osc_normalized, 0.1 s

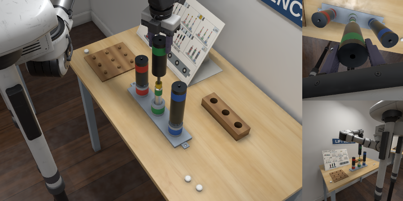R 577 -72 341, 0 0 -100, 41 -91 0, 50. Base. Camera 67 -784 1074, 37 55 -75, 83 -55 0

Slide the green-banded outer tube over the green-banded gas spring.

[0.000, -0.001, -0.092, 0.000, 0.000, 0.000, 0.28, 0.000, 0.000, 0.000]
